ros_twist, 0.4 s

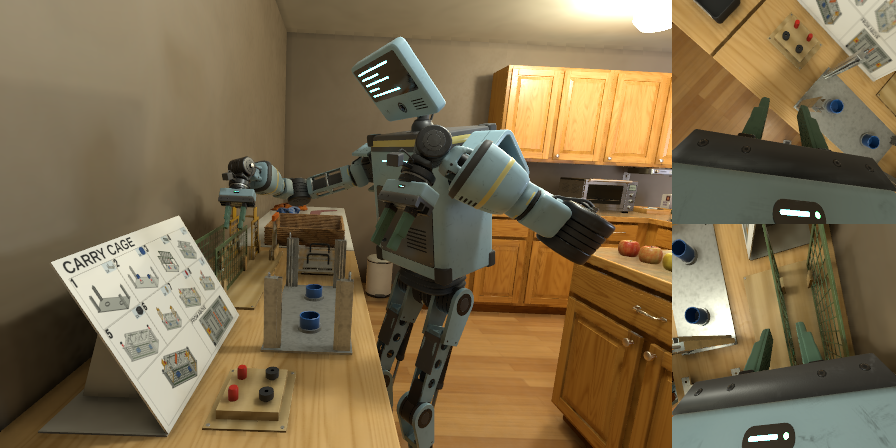R 562 -259 1048, 26 43 -86, 86 -50 1, 34. L 436 355 1121, 49 0 -87, 0 -100 0, 40. Base. Camera 872 890 1270, -51 -84 -17, -86 51 5

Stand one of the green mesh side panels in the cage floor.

right_twist: {linear: {x: 0.000, y: 0.000, z: -0.014}, angular: {x: 0.00, y: 0.00, z: 0.00}}
right_gripper: {position: 0.034}
left_twist: {linear: {x: -0.001, y: 0.002, z: 0.001}, angular: {x: 0.00, y: 0.00, z: 0.00}}
left_gripper: {position: 0.040}
cmd_vel: {linear: {x: 0.000, y: 0.000}, angular: {z: 0.000}}
